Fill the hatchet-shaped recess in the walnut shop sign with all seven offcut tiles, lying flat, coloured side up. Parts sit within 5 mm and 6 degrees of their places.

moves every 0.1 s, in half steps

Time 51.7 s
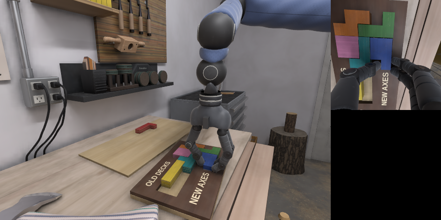C514 R532573370502600502590499455025t500475677i515523678m485523678e574445457

R502494496t500497500i500503500m500503500
R502478496t500497500
R500464497e511474504
R502472499
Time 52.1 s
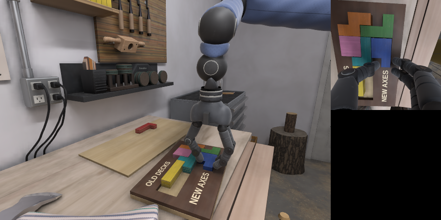C514 R532569370502600502590500455031t500472677i515526678m485526678e575442457

hold
hold
R500498497
R500498500500504500500t500497500i500504500m500504500
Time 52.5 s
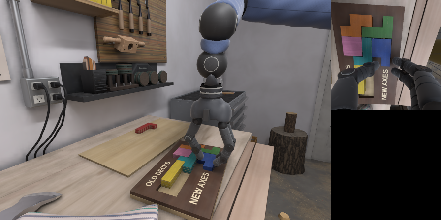C514 R532568370502600502590499455032t500472677i515526678m485526678e575441457

R493494511500514500500t500488500i500512500m500513500e511482504
R485492529500528500500t500480500i500520500m500520500e520464504
R472492553501550502500e529482522
R460496573501570502500e537508540
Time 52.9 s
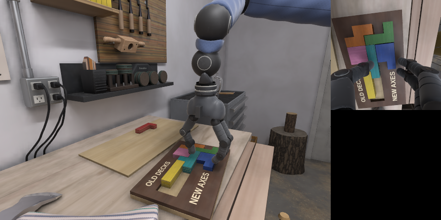C514 R529567377502600502577500437066t500455677i515543679m485543678e579436459

R453498590501582502500e539522546
R450498598503588503500e539522543
R450498598503590503500e537524540
R450496595503590503500e530530535
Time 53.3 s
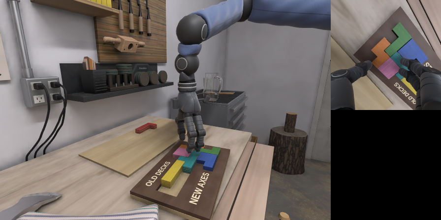C514 R518568398502600501522501403072t500452677i515546678m485546678e587441468

R449496594503590503500e523526527
R448498597503590503500e519496513
R448498597503590503500e515492508
R448494597503590503500e510512512
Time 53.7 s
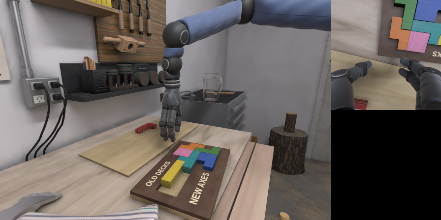C514 R506567420502600501455502410073t500452677i515547678m485546678e592442472

R450496598503590503500e507530515
R450498598503590503500e502534512
R448498597503590503500e494532505
R449496594503590503500e486510493
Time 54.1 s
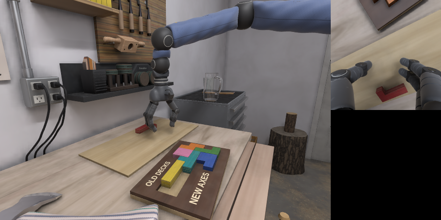C514 R495567442501600501408501460073t500452677i515547678m485546678e592447474

R449496594503590503500e482506489
R449496594503588503500e478524490
R455502586501580502500e477536491
R460506573501568502500
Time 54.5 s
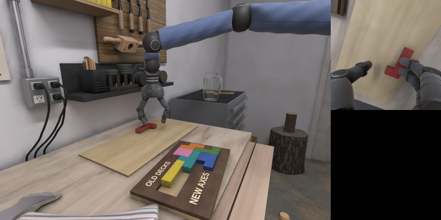C514 R484568463501600500403501524073t500452677i515547678m485546678e588451472

R472508550503548503500
R484506527503530503500
R494502508501514502500
hold
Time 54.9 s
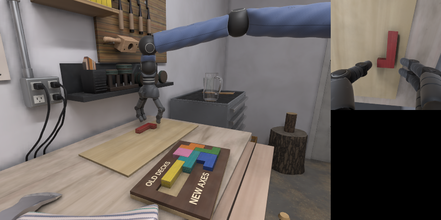C514 R480570472500600500413500549073t500452677i515547678m485546678e586455471

R502496496
hold
hold
hold
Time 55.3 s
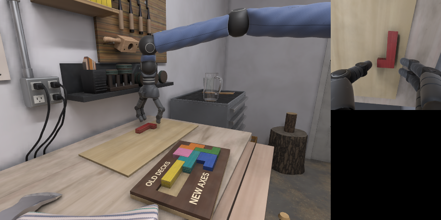C514 R480570472500600501413500549073t500452677i515547678m485546678e586455471

R500514497t500505500i500495500m500495500
R502528499
R502528499t500505500i500495500m500495500
R500516497t500505500i500495500m500495500
